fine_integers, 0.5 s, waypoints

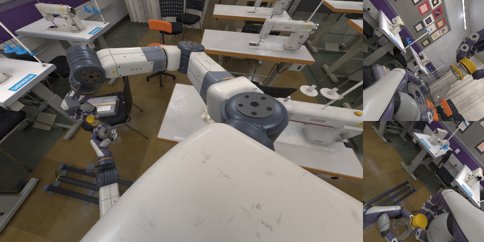R 525 -43 335, 0 0 -100, 70 72 0, 23, tips 15 29 124, 20 69 126, 4 66 125, -12 62 122, -27 64 109. L 537 -65 220, 36 -93 11, -93 -37 -3, 34, tips 15 -24 123, 21 -76 125, 5 -71 122, -12 -73 120, -28 -103 103. Base. Head -51 57. Camera 94 -55 715, 34 -42 -84, -78 -62 0
52514,-4265,33492,11841,29075,-7,2317,1496,2939,12353,2038,6876,12564,373,6635,12511,-1249,6182,12167,-2736,6427,10943,53662,-6498,21979,13714,-9711,15661,3448,1510,-2362,12305,2121,-7553,12489,481,-7068,12211,-1179,-7253,11974,-2782,-10267,10318,0,0,0,-8987,9986

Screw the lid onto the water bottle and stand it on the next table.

52522,-4264,32527,11836,29076,1,859,1780,5255,11543,1980,4972,11969,390,5947,12254,-1251,6176,12169,-2731,6424,10945,53631,-6477,21966,13728,-9713,15669,1964,1898,-4461,11805,2114,-6190,12332,448,-6769,12109,-1183,-6985,11931,-2768,-10271,10315,-7,-19,3,-8981,9987
